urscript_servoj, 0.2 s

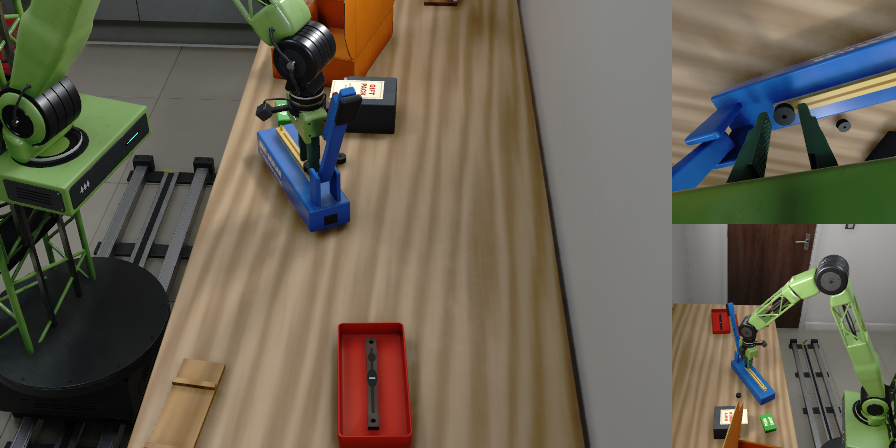R joints 5 26 117 0 37 135, 715 -54 85, 0 0 -100, -65 76 0, 35. Torso joints 541. Base. Camera 1272 -1378 1088, -28 73 -62, 94 35 -2
servoj([0.0831, 0.4462, 2.0409, 0.0050, 0.6517, 2.3500])
rq_move(169)
set_torso([0.541])
set_base([0.000, 0.000, 0.0000])

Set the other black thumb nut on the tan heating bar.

servoj([0.0818, 0.4260, 2.0230, 0.0055, 0.6903, 2.1854])
